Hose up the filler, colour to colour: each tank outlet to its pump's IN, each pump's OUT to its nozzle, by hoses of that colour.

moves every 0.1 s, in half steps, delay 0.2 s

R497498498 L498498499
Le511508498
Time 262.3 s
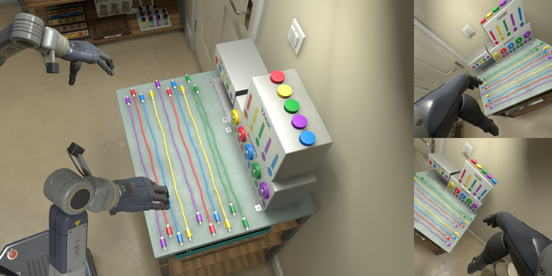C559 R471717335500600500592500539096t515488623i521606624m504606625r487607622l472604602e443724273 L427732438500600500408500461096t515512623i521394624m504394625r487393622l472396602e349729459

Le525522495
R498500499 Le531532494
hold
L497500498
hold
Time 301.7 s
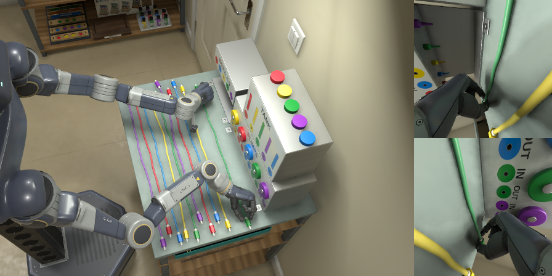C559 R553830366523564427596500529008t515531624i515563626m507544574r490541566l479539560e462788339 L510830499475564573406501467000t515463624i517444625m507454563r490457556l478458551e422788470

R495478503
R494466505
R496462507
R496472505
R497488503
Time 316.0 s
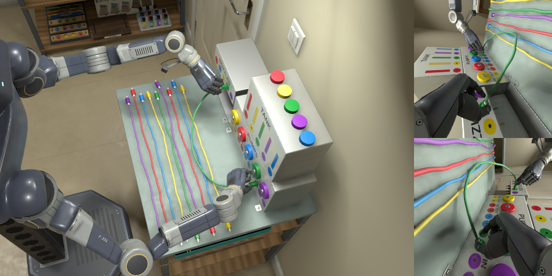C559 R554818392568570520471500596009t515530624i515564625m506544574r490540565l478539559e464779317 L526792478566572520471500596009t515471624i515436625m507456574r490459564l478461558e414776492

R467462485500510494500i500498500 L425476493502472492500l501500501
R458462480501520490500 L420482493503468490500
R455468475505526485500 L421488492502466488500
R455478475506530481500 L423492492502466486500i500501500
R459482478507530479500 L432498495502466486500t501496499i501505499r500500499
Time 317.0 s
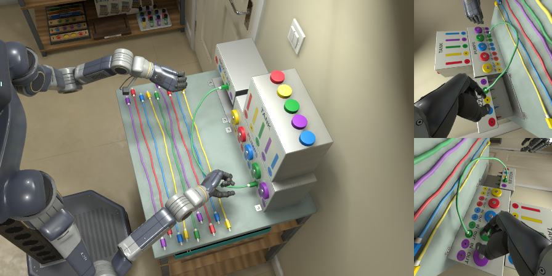C559 R538805383585552500502496600008t515530624i516563625m506544574r490540566l479539560e439795305 L493785477560560554430507571006t515468624i516439625m507456574r490460566l479460559e384800483

R486504485504532480500t499497501i499503501m500500501r500500501l500501500 L470538509502464494500
R492510487505534485500r500500501l500500501 L470538507499464496500
R493516489503534490500m500500502r500500502 L470538507499462497500
R495518490503536497500 L472538510499462502500
R499514489504536501500 L474538510499464504500
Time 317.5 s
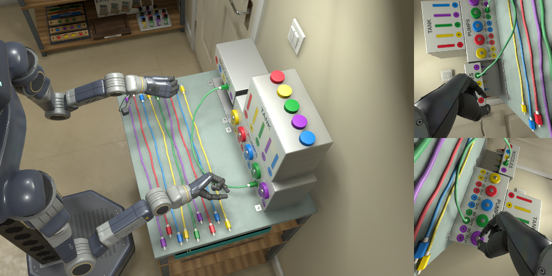C559 R532804377590534474532486594002t515534624i516559625m506543574r490540566l478539559e416812326 L483796480540556572409513540007t515469625i516438626m507456574r490460567l479460559e376811460

R501510490506536506500 L474538510497464503500
R501508490508534509500 L474536510496464505500
R499506489508532513500 L474534510496464505500
R501506490508532515500 L474534510494464505500e522496524
R501506492507532517500 L474534510494464506500
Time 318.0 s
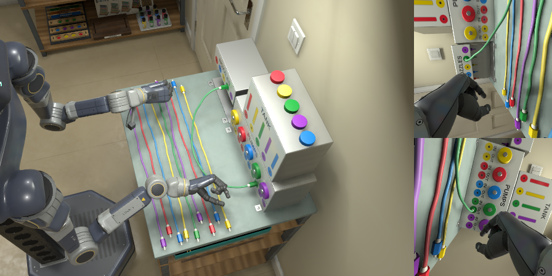C559 R532808373576539448561484578007t514531625i515562625m506544575r490540566l478539559e418812334 L475807483512559580401511506007t515469625i516438626m507456574r490460567l479460559e375813453

R500506494509530518500 L479534512496464507500
R501508492509530518500 L491534514496466507500
R501508490507530517500 L523530520494476505500
R503508490507532517500 L555524524494486505500
R503512490508532515500 L570516524497492503500
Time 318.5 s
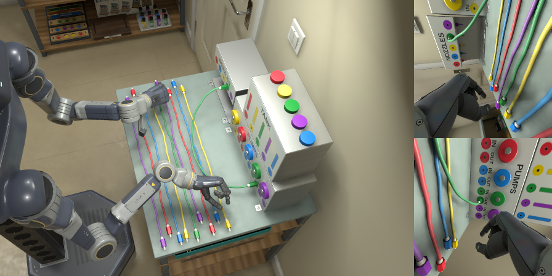C559 R531811370551554433583490555007t514531625i515562625m506544575r490540566l478539559e433809337 L468817486481562576404505473007t515469625i516438626m507456574r490460567l479460559e382811459

R505518491506532513500 L574510524497498503500
R512526489506530508500 L571508521
R518534491505528506500 L567506519498500499500
R517534493501522503500 L554506515498500499500
R514528494500514500500 L540504513
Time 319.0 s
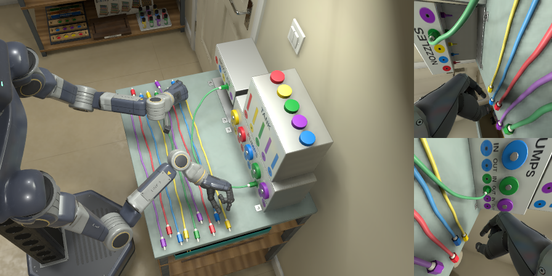C559 R532816368522563426596499527007t514531625i515562625m506544575r490540566l478539559e444803343 L486822493474564572406500465007t515469625i516438626m507456574r490460567l479460559e402803468

R508516496500508500500 L519502506
hold
L496498499
hold
hold
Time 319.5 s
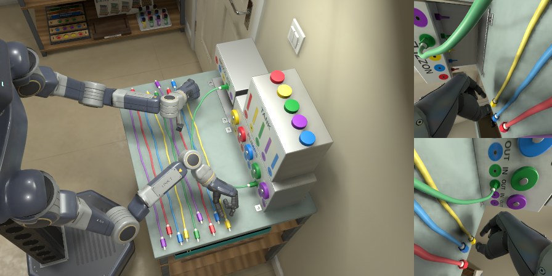C559 R535823366511564424599500515007t514531625i515562625m506544575r490540566l478539559e448800347 L496823495473564572406500465007t515469625i516438626m507456574r490460567l479460559e410798469

hold
hold
R499508496500498500500 L497506503
R500516494 L494516505500502500500
R501522490 L493522508
R501524490500498500500 L493524508
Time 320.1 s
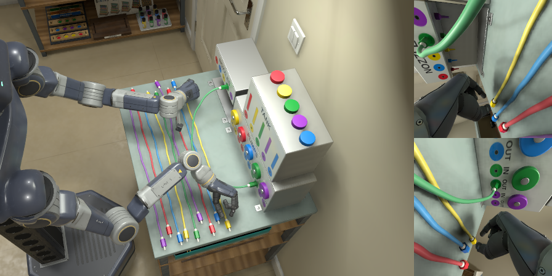C559 R536824366512564424599500516007t514531625i515562625m506544575r490540566l478539559e448800346 L496824496474564572406500466007t515469625i516438626m507456574r490460567l479460559e409799469

R501522492 L496522507
R499518496 L497518503
R504510499 L497510501
R510504503t500506500i500496500 Lt500495500i500505500
Ri501495500 L498502499t500494500i500506500
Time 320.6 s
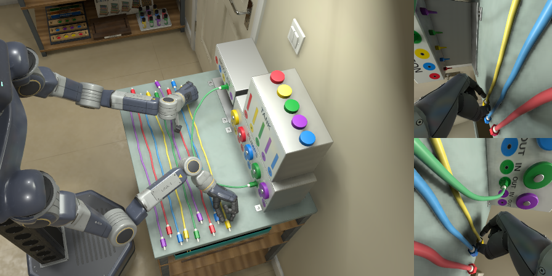C559 R536830364513564424599500517007t514531625i515562625m506544575r490540566l478539559e446801345 L495830498474564572406500466007t515469625i516438626m507456574r490460567l479460559e407800469

R500502500t501506500i501495500 L499504497t500494500i501507500
R498504499t501504499i501496499 Lt500496499i501505499r500500499
Rt501509497i501491497m500500498r500500498l501500499 L496504499t501492497i502509496m500500498r500500498l500500499
Rt502517494i503483494m500500497r500500497l501500497 Lm500500497r500500497l500500497
Rt502518494i503482494m500500497r500500497 Lt501490498i502511497m500500497r500500497
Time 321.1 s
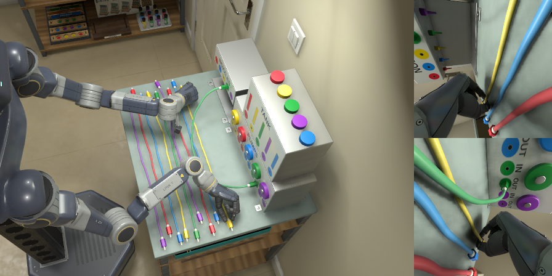C559 R538830365513564424599500517002t515534625i516560626m506544574r490540566l478539559e448800346 L495830498474564572406501466001t515465625i516441627m507456574r490460566l479460559e407800468

Ri503484494m500500497r500500497l501500497 Lt501490497i502512497m500500497r500500497l500500498
Rm500500497r500500497 Lt501489497i502513496m500500497r500500497l500500498
Rm500500497r500500497l500501498 Lt501488496i502514495m500500497r500500497l500500498
Rm500500497r500500497l500500498 Lt501487496i503515495m500500497r500500497l500499498
R497502497 L496500501t501486495i503516494m500500497l501499498
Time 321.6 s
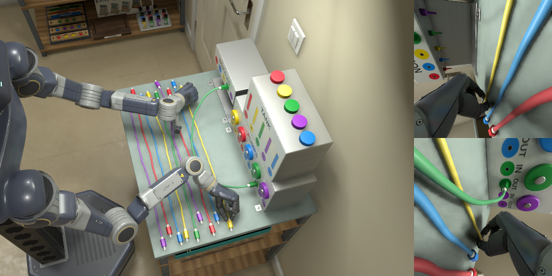C559 R538830365513564424599500517000t515538624i516557625m506544570r490540561l479539555e448800346 L495830498475564572406501466000t515463624i516444626m507456569r490460561l479460556e407800468

R494488498m500500497r500501497l500501498 L494488500t501484494i503517493m500500497r500499498l501499498e501496509
R489470496 L490472499
R479448493t501513495i502487495m500500497e498500487 L483448495500502500500t501486495i502515494m500499498r500499498l500499498
R464438488500496500500t501508497i501492497m500500497r499501499l500501499e490506480 L468438488t501491497i502510497m500499498
R438446482500488500500t500508498m500501498 L443446480500506500500t500492498i501508498r499499499
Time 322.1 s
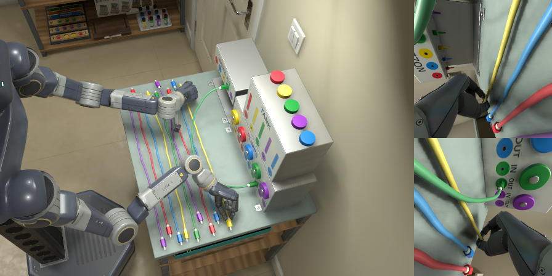C559 R537826365513564424599500517000t515538624i517557625m506544566r491541557l479541552e447801346 L494826497474564572406500466000t515463624i516444626m507456565r491459558l479459553e406800470

R415462477500482500500t501509497i501491497r500501499 L422460475500510500500i501509497
R402472477500478500500t501511496i501489496r500502499 L411468470502516501500t501489497i502511496r499499499
R404474484500474500500t501513496i502487496 L415468469502520501500t501487496i502513495r500499499
R426474508500470500500t501514495i502486495 L445462474499526502500t501485495i503515494
R452472533499468502500t501516494i502485494 L476458482499532502500t501484495i503516494
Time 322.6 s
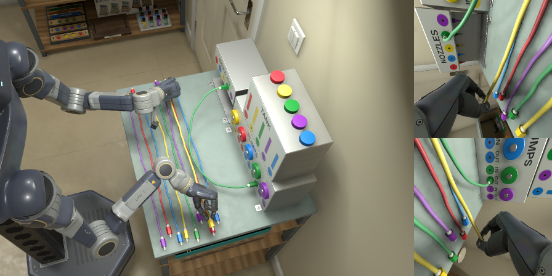C559 R517815360525565428595500532000t515537624i516557625m506545563r490542556l478541551e432809338 L476814491483564575403501477000t515464625i516444626m507455563r490458557l479458551e392807467

R473472550499466502500i502485494 L499456489499534502500t501486495i503514495e483502507
R485472560499464502500 L509456492497534501500t500491497i501510497e496496520
R488470563501464503500 L509454490497534501500i500509497e501492523
R489468562502464501500 L509452490498534499500i500510496m500500501e504490527
R488470559502464501500 L509452490498534499500i501509497
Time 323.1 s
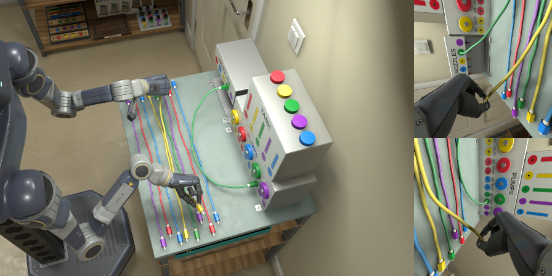C559 R508807372546565439580501561000t515537624i516556625m506545563r490543556l478541551e421812337 L473803487505565575400499507000t516464625i517444626m507455563r490457556l479458551e382810464

R489470560502464501500 L509454492498534499500r500500501l500500501
R491472560502464501500 L511456493498536499500
R493476561502464501500 L513458494498536499500i502510497
R496486564501464503500 L517464493497534501500
R502496566501464503500 L521472494497534501500i501509497r500500499
